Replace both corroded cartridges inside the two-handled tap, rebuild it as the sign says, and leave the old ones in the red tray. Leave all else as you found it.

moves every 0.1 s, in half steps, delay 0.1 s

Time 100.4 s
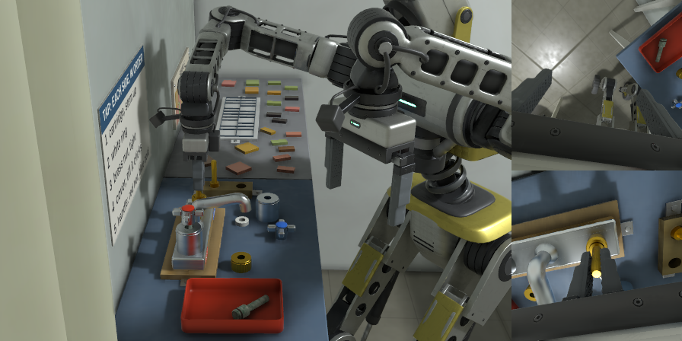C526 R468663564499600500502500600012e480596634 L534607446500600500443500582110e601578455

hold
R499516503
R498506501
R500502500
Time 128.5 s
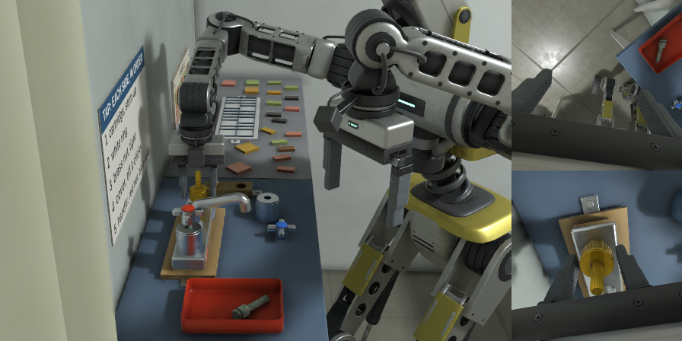C526 R468668564500600500599500513049e479599634 L534608445500600500443500582110e601578455

R500500500500390500500
R500500500500390500500
R500502500500390500500
R500500500500390500500e500502500
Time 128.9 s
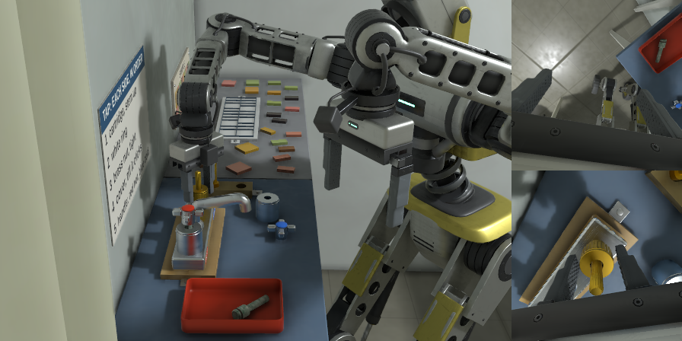C526 R468668564500600499557500582049e479600635 L534608445500600500443500582110e601578455

R500500500503390501500
R500500500501390502500
R500500500500392500500e500500500
R500500500500392500500
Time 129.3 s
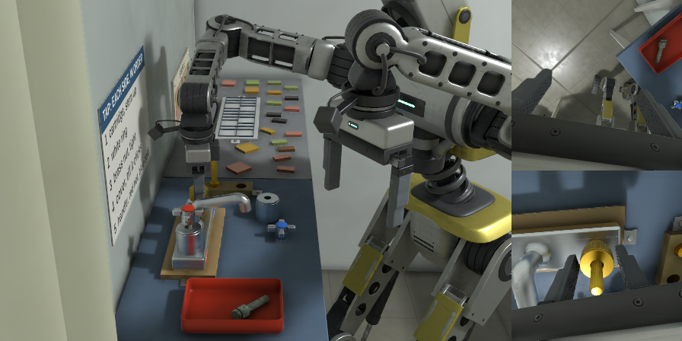C526 R468668565500600500477500597049e479601635 L534608445500600500443500582110e601578455

R500498500500390500500
R500500500502390499500
R500500500502398499500e499502498
R500502500500436500500
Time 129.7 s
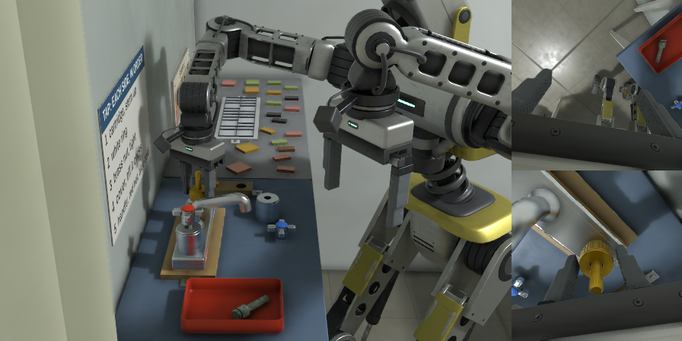C526 R468668564500600500413500550049e479602635 L534608445500600500443500582110e601578455

R500500500500478500500
hold
R500500500500500500460
R500500500500500500460
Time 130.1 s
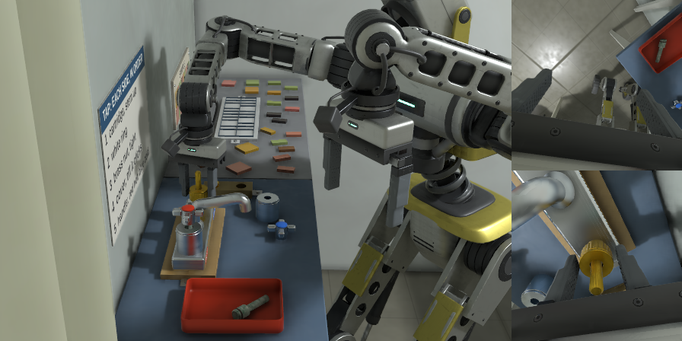C526 R468668564500600500405500532046e479602635 L534608445500600500443500582110e601578455

R500500500500500500462
hold
R500500500500508500500
R500500500500548500500
R500500500500588500500e501494502
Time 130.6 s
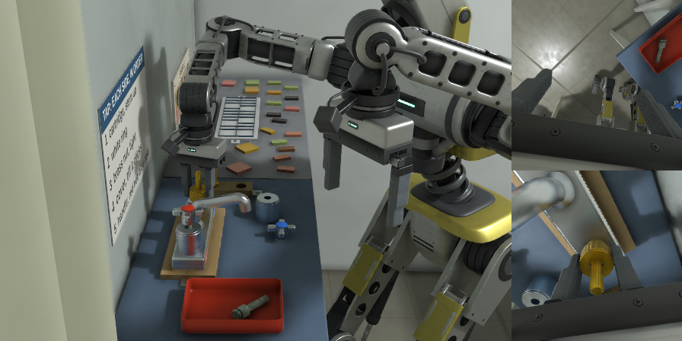C526 R468668564500600500406500534039e479602635 L534608445500600500443500582110e601578455

R500500500500606500500
R500500500500608500500
R500500500500610500500e501496502
R500500500500610500500
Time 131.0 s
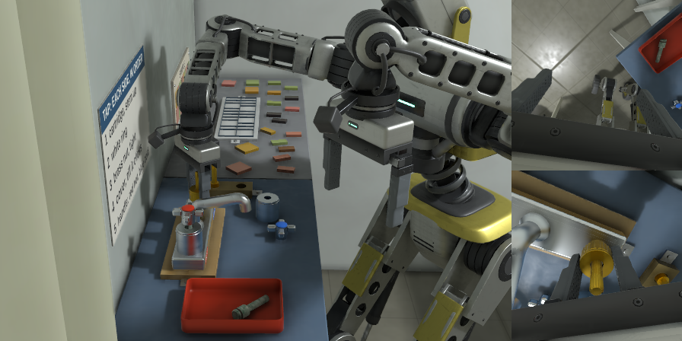C526 R468668564500600500453500588039e479601634 L534608445500600500443500582110e601578455

R500500500500610500500
R500500500500610500500e501494502
R500500500500610500500
R500500500501610502500
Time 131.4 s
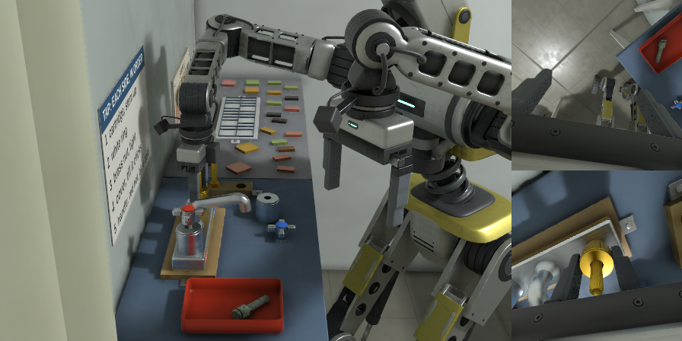C526 R468668564501600500534500594039e479600634 L534608445500600500443500582110e601578455

R500500500501610502500e501494502
R500500500500608500500
R500500500500608500500
R500500500501610502500e501490497
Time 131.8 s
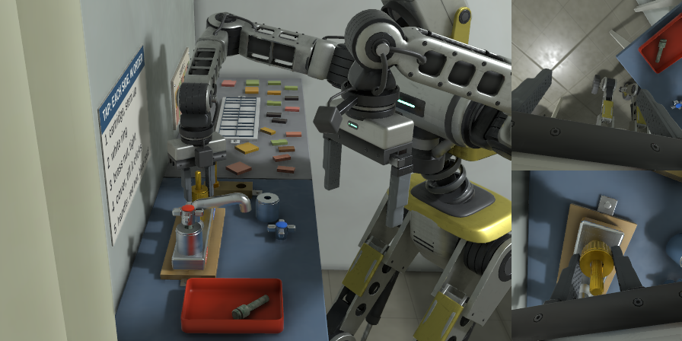C526 R468668564501600500592500538039e479599634 L534608445500600500443500582110e601578455

R500500500501610502500
R500500500501610502500
R500500500501610502500
R500500500501610502500e501492497
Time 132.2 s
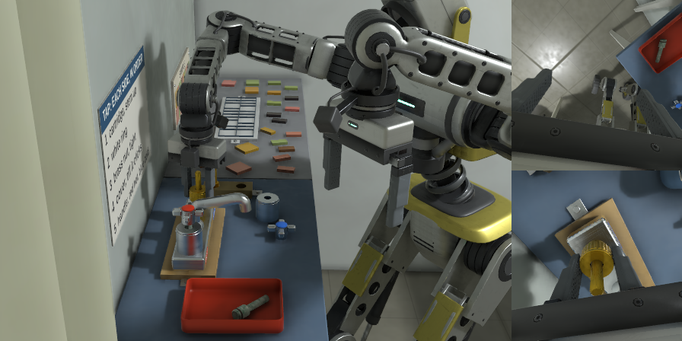C526 R468668564500600500590500457039e479598634 L534608445500600500443500582110e601578455

R500500500501610502500
R500500500501610502500
R500500500501610502500e501492497
R500500500501610502500
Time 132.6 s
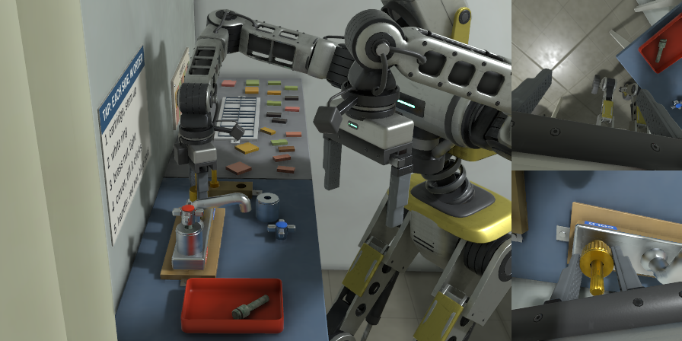C526 R468669564500600500529500404039e479598634 L534608445500600500443500582110e601578455

R500500500500610500500
R500500500500610500500e501492497
R500500500500608500500
R500500500500610500500
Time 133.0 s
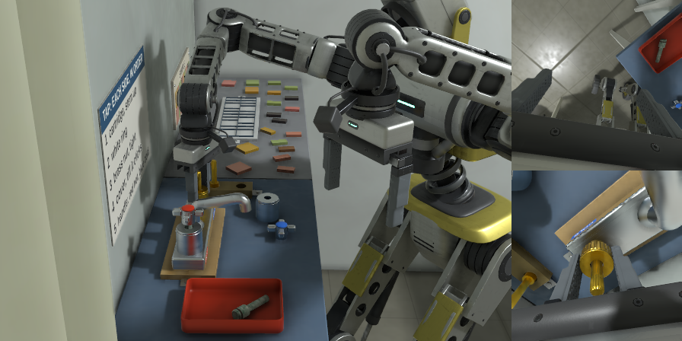C526 R468669564500600500448500414039e479596633 L534607445500600500443500582110e601578455

R500500500500610500500
R500500500500602500500e502490499
R500500500500564500500
hold
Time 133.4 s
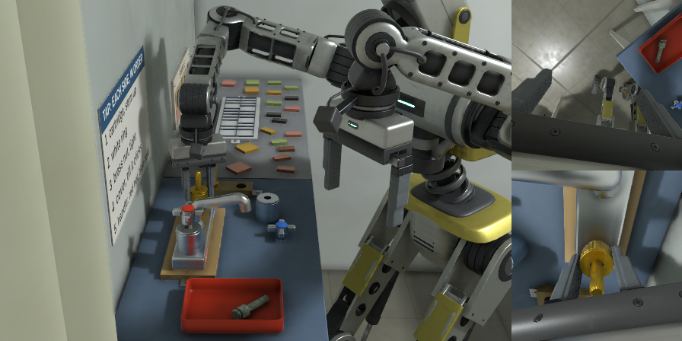C526 R468669564500600500402500478039e479595633 L534608445500600500443500582110e601578455

hold
R500500500500500500500
hold
R500500500500500500511
hold
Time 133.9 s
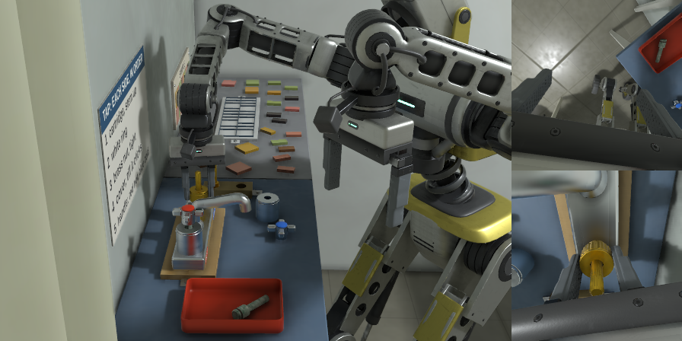C526 R468669564500600500401500488039e480594633 L534608445500600500443500582110e601578455

hold
hold
R501500502500454500500
R500500500500408500500
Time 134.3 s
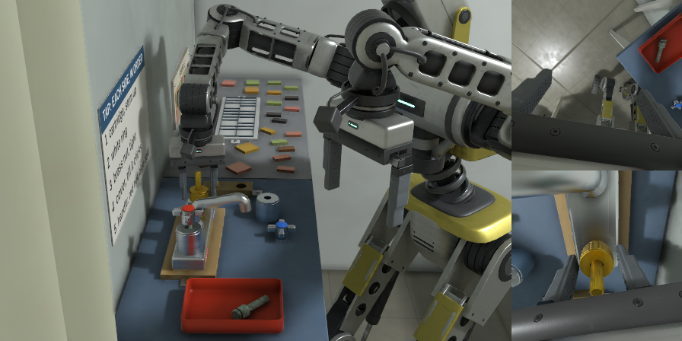C526 R468669564500600500401500483050e479594633 L534608445500600500443500582110e601578455

R500500500500392500500
R500500500500390500500e500502500
R500500500500390500500
R500500500500390500500
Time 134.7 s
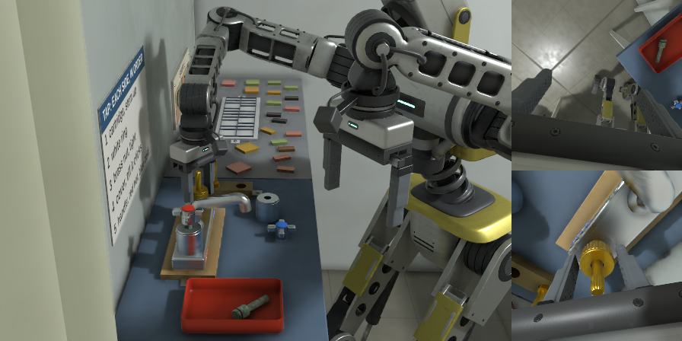C526 R468669564500600500445500417050e479596633 L534608445500600500443500582110e601578455

R498500501500390500500
R500500500501390502500e499502498
R500500500501390502500
R500500500500390500500
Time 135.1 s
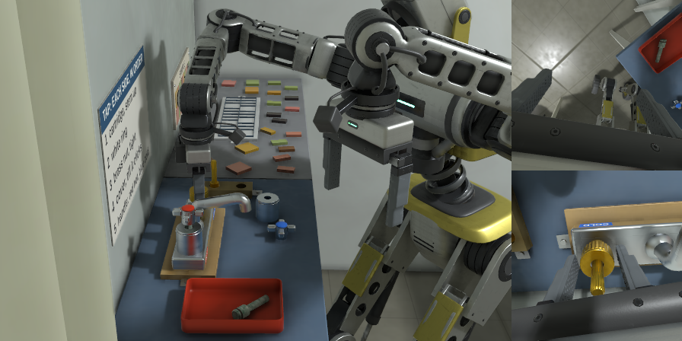C526 R468669564500600500525500403050e479597634 L534607445500600500443500582110e601578455

R500500500500392500500
R500500500500392500500e500500500
R500500500502390499500
R500500500502390499500
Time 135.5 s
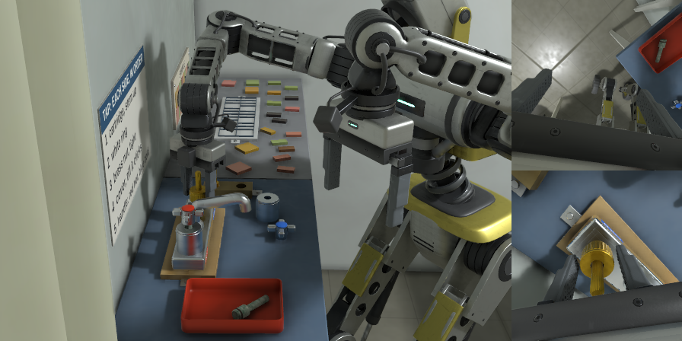C526 R468669565500600500588500453050e479598634 L534608445500600500443500582110e601578455

R500500500500390500500
R500500500500390500500e500502500
R500500500500390500500
R499500498500390500500
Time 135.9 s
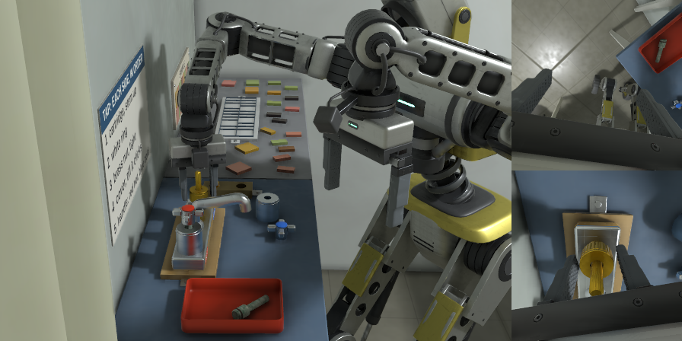C526 R468669565500600500594500534050e479599634 L534608445500600500443500582110e601578455

R500500500500390500500
R500500500500392500500e500500500
R500500500502392499500
R500500500502390499500
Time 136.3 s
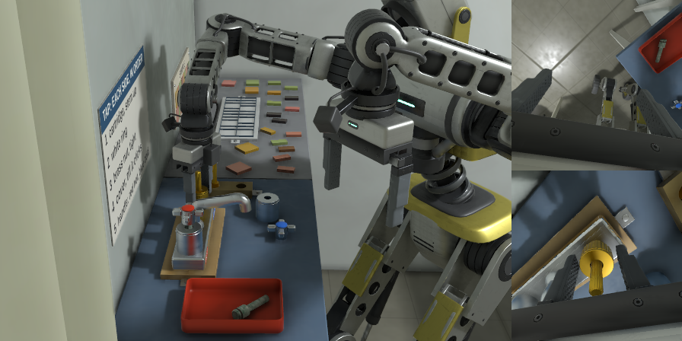C526 R468669564500600500539500592050e479600635 L534607445500600500443500582110e601578455

R500500500500390500500
R500500500500390500500e500502500
R500500500500390500500
R500500500500390500500
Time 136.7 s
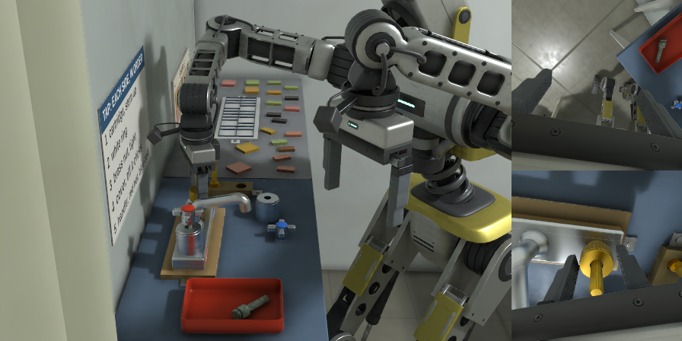C526 R468669564500600500458500591050e479601635 L534608445500600500443500582110e601578455

R500500500500390500500e500500500
R500500500502398499500
R500500500502436499500
R500500500500478500500
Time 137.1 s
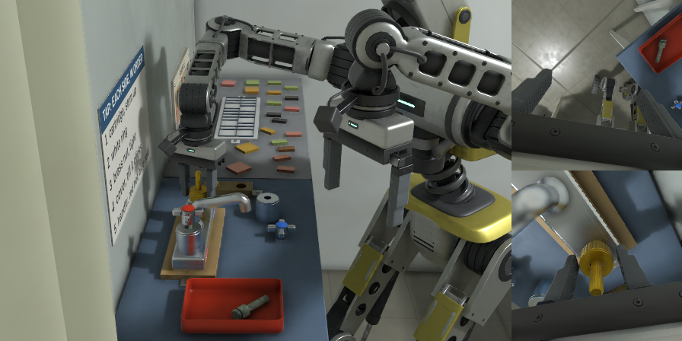C526 R468669564500600500407500536050e479601634 L534608445500600500443500582110e601578455

R500500500
R500500500500500500460
R500500500500500500460
R500500500500502500460
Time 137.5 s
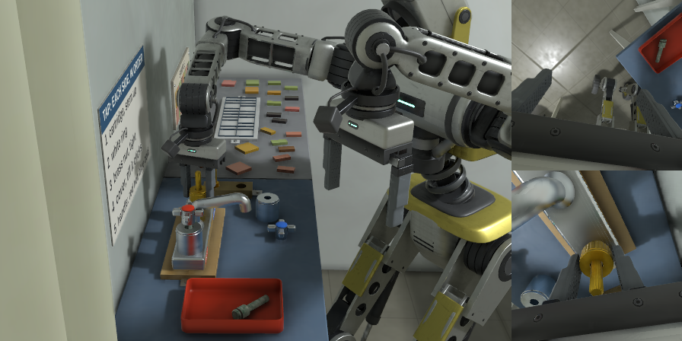C526 R468669564500600500405500532039e479602635 L534608445500600500443500582110e601578455

hold
R500500500500508500500
R500500500500546500500
R501500502500586500500e501496502
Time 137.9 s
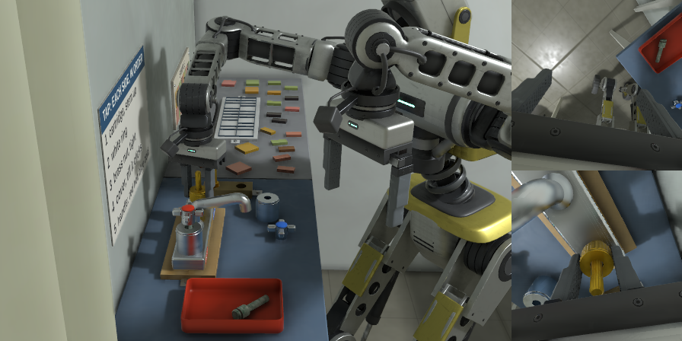C526 R468669564500600500408500539039e479602635 L534608445500600500443500582110e601578455

R501500502500604500500
R501500502500608500500
R500500500500608500500e501490497
R500500500500608500500
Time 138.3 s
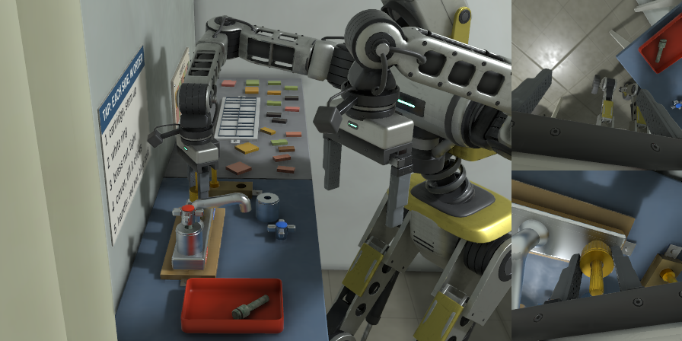C526 R468669564500600500462500593039e479601635 L534608445500600500443500582110e601578455

R500500500500610500500
R501500502500610500500
R500500500500608500500
R500500500500608500500e501492497
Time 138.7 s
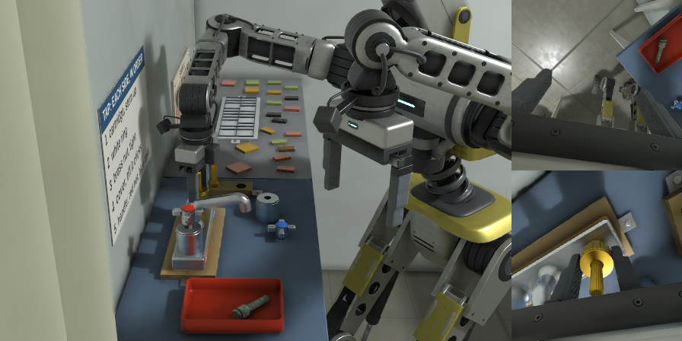C526 R468669564500600500543500590039e479600634 L534608445500600500443500582110e601578455

R500500500500610500500
R500500500500610500500
R500500500501608502500
R500500500501608502500e500494496
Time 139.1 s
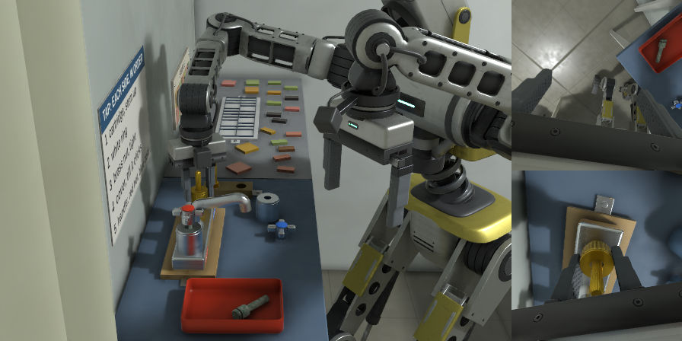C526 R468669564500600500595500530039e479599634 L534608445500600500443500582110e601578455

R500500500500610500500
R500500500500606500500
R500500500501592502500e501492497
R500500500501572502500
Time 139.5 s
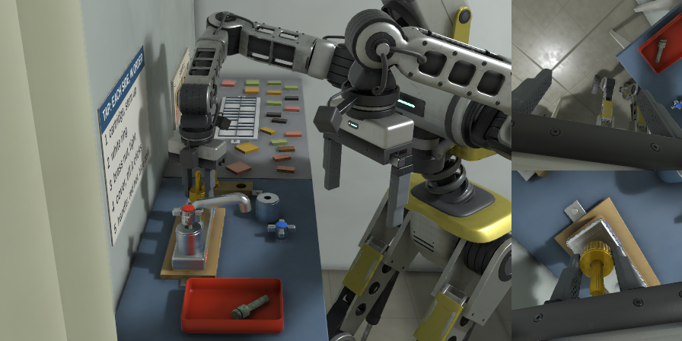C526 R468669564500600500588500452039e479599634 L534608445500600500443500582110e601578455

R500500500500540500500
R500500500500514500500
hold
hold
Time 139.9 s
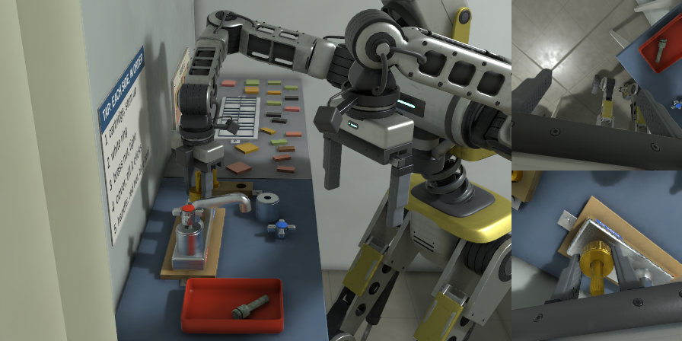C526 R468669564500600500573500431039e479598634 L534608445500600500443500582110e601578455

R500500500500536500500
R500500500500572500500
R500500500500584500500
R500500500500586500500e501492497
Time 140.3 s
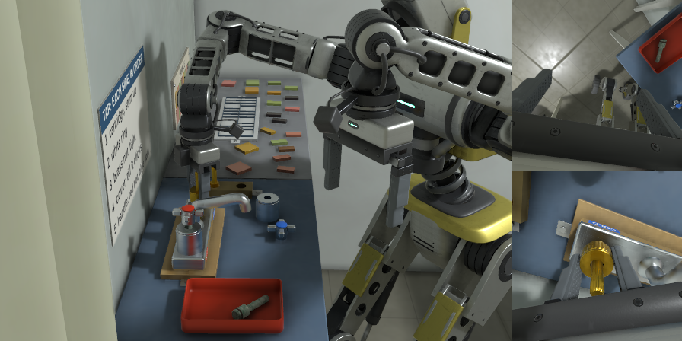C526 R468669564500600500545500411039e479598634 L534608445500600500443500582110e601578455

R500500500500588500500
R500500500500590500500
R500500500500590500500
R498500501501590502500e501492497
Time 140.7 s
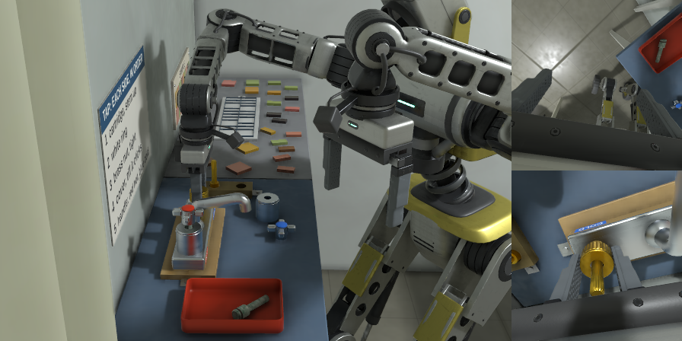C526 R468669564500600500483500401039e479597634 L534608445500600500443500582110e601578455

R498500501500586500500
R500500500500574500500
R500500500500544500500
hold
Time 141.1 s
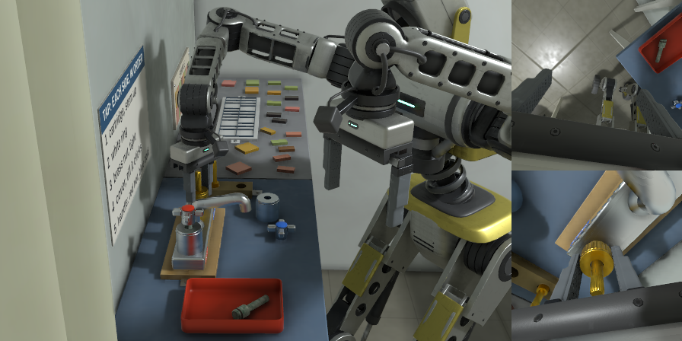C526 R468669564500600500435500424039e479596633 L534608445500600500443500582110e601578455

hold
R500500500500532500500
R500500500500558500500
R499500503500566500500e502492499
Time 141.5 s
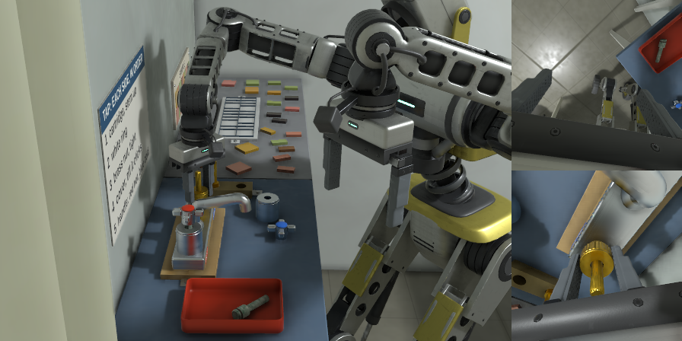C526 R468669564500600500424500435039e479596633 L534608445500600500443500582110e601578455

R499500503500566500500
R500502500500566500500
R500502500500562500500
R500500500500540500500
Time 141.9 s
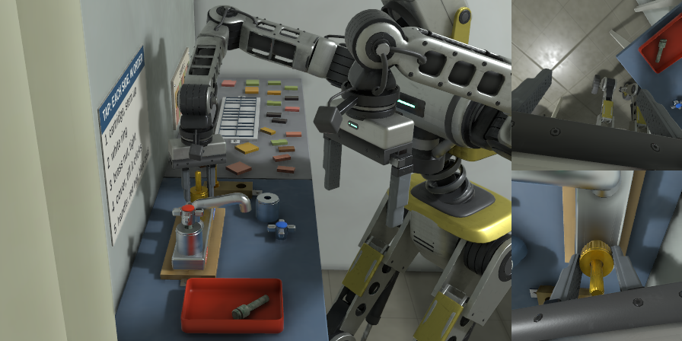C526 R468669564500600500403500476039e479595633 L534608445500600500443500582110e601578455

hold
hold
R500500500500506500520
hold
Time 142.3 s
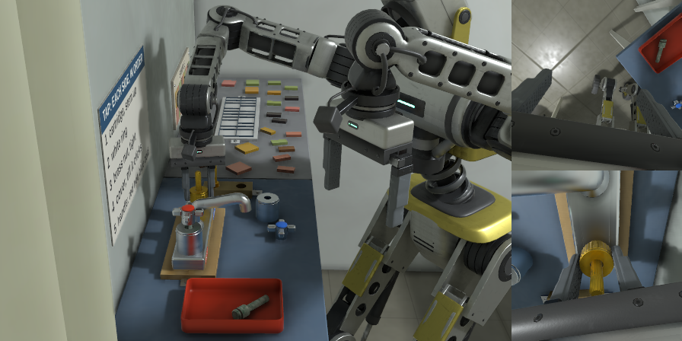C526 R468669565500600501401500486041e479595633 L534608445500600500443500582110e601578455

hold
hold
hold
hold
R500474500
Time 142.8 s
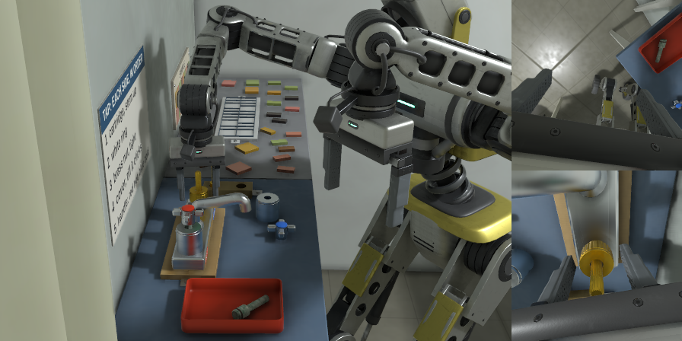C526 R468669565500600501401500488059e479595633 L534608445500600500443500582110e601578455

R500448500
R500432500
R503428501500492500500
R508444502500458500500e509478508
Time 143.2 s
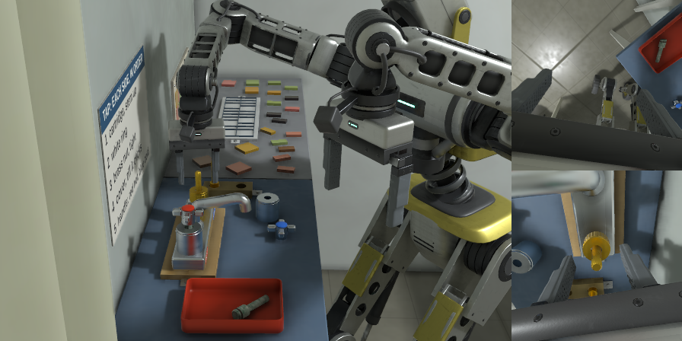C526 R468657564500600500401500487059e481592634 L534608445500600500443500582110e601578455

R516466504500420500500e507488508
R526482506502404499500e503498510
R535490505502400499513e502504511
R538496506500400500500e503506512
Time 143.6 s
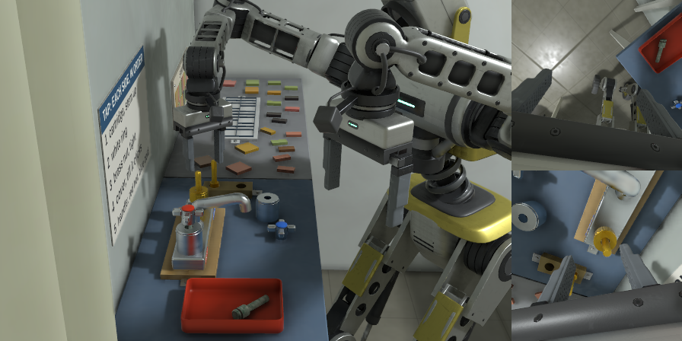C526 R473650565500600500425500434059e482589636 L534607445500600500443500582110e601578455

R539498508500400500500e503506512
R539500508500400500500e503506512
R539502508502400499500e501504506
R539504508502400499500
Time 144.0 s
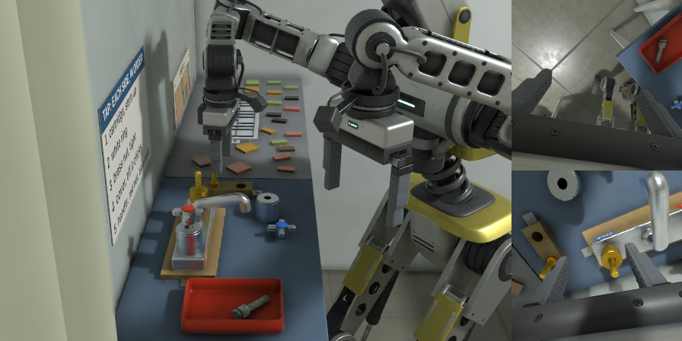C526 R481650567499600500491500400072e483591639 L534608445500600500443500582110e601578455

R539504508500400500500
R538506506499400498500
R538510506502400499500
R536512507502400499500e499504498
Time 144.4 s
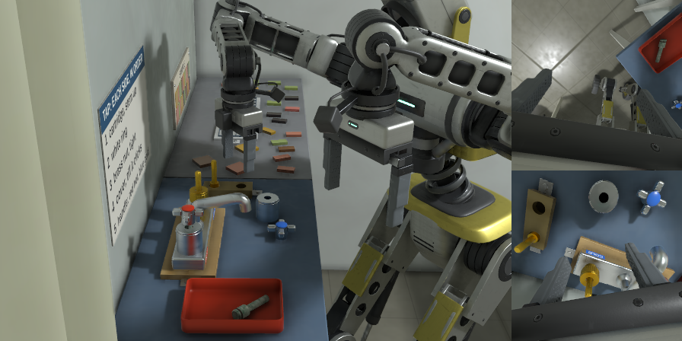C526 R490651568500600500563500422072e482593640 L534608445500600500443500582110e601578455

R536514507500400500500e501502502
R536516507499402498500e499506503
R534520506500402500500
R528526505500400500500
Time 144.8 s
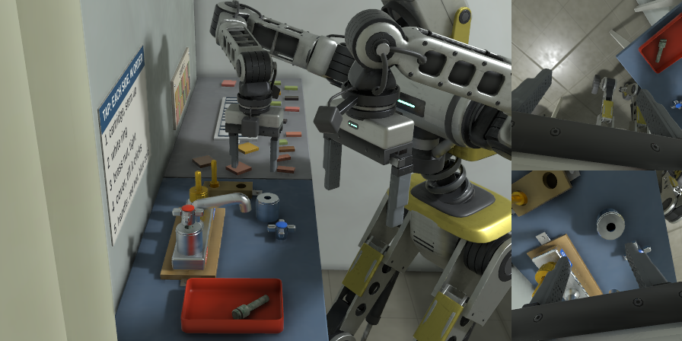C526 R498654570500600500599500487072e482594640 L534607445500600500443500582110e601578455

R526530506502400499500
R521530504502400499500e494514494
R515532503500400500500e496508498
R510530501500400500500
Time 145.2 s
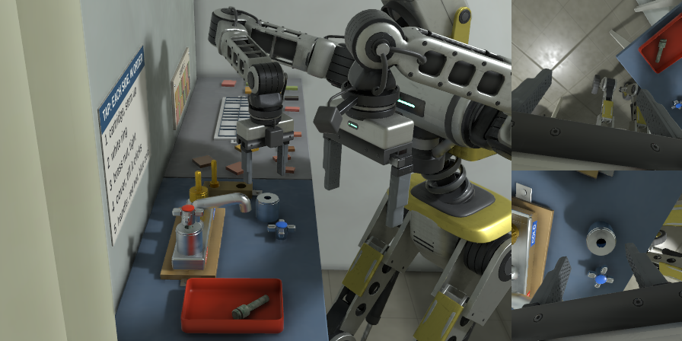C526 R503661571500600500581500559072e481597639 L534608445500600500443500582110e601578455

R505524501500400500500
R503520501502400499500
R502516499502408499500
R500508500500442500500
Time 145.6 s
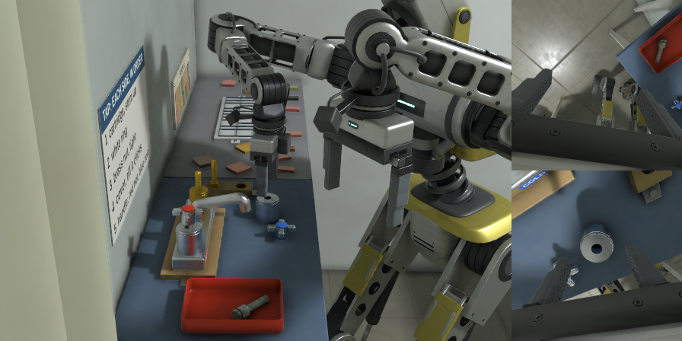C526 R504666571500600500519500598072e480601638 L534608445500600500443500582110e601578455

R500502500
hold
hold
R500526500e497504495
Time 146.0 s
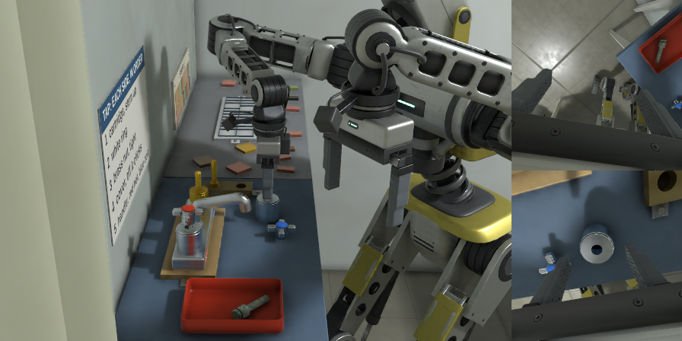C526 R504667571500600500502500600072e480602638 L534608445500600500443500582110e601578455

R502552499e493514492
R502556499
R500544500
R500524500
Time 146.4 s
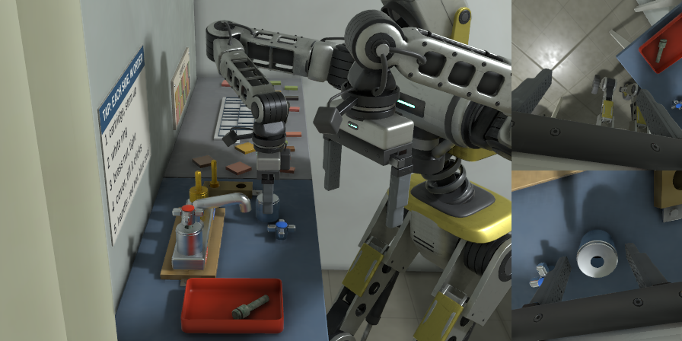C526 R504677571500600500502500600072e479604636 L534608445500600500443500582110e601578455

hold
R500500500
hold
R500500500499500498460
R500500500499500498460
